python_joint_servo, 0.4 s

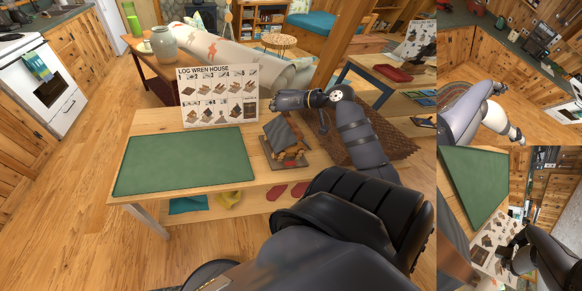R joints -25 49 54 110 89 -63 -99, 450 -583 224, 72 -39 -58, 47 88 0, 9, tips 15 29 124, 16 61 125, 6 45 63, -10 43 56, -22 42 51. L joints -37 100 77 129 63 -104 160, 485 384 507, 89 -7 -45, 6 -96 28, 96, tips 15 12 123, 21 -106 124, 4 -106 125, -13 -107 122, -28 -104 102. Torso joints 710. Base. Head -36 48. Camera 133 -76 622, 53 -37 -76, -58 -81 -1
right.servo_j([-0.440, 0.849, 0.946, 1.912, 1.549, -1.104, -1.721])
right.gripper.move(0.009)
right.move_thumb(0.015, 0.029, 0.124)
right.move_index(0.016, 0.061, 0.125)
right.move_middle(0.006, 0.045, 0.063)
right.move_ring(-0.010, 0.043, 0.056)
right.move_little(-0.022, 0.042, 0.051)
left.servo_j([-0.647, 1.750, 1.345, 2.259, 1.093, -1.817, 2.785])
left.gripper.move(0.096)
left.move_thumb(0.015, 0.012, 0.123)
left.move_index(0.021, -0.106, 0.124)
left.move_middle(0.004, -0.106, 0.125)
left.move_ring(-0.013, -0.107, 0.122)
left.move_little(-0.028, -0.104, 0.102)
torso.move(0.710)
base.move(0.000, 0.000, 0.000)
head.move(-0.623, 0.839)

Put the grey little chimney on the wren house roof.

right.servo_j([-0.461, 0.837, 1.103, 1.794, 1.644, -1.243, -1.857])
right.gripper.move(0.000)
right.move_thumb(0.016, 0.044, 0.120)
right.move_index(0.018, 0.048, 0.121)
right.move_little(-0.021, 0.042, 0.051)
left.servo_j([-0.648, 1.749, 1.344, 2.259, 1.092, -1.817, 2.784])
